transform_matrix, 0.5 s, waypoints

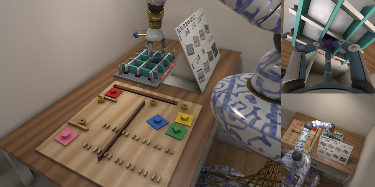R 566 -202 80, 0 0 -100, 1 -100 0, 31, tips 0 -24 146, 20 11 146, -21 12 146. Base. Camera 170 639 522, 40 -70 -59, -87 -48 -2
matrix: 1.000 0.014 0.001 0.566 0.014 -1.000 0.002 -0.202 0.001 -0.002 -1.000 0.080; gripper: 0.031; thumb: 0.000 -0.024 0.146; index: 0.020 0.011 0.146; middle: -0.021 0.012 0.146
base: 0.000 0.000 0.000

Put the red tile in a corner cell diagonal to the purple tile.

matrix: 0.999 0.033 0.007 0.608 0.033 -0.999 0.011 -0.004 0.008 -0.011 -1.000 0.089; gripper: 0.038; thumb: 0.000 -0.026 0.146; index: 0.023 0.013 0.146; middle: -0.023 0.013 0.146
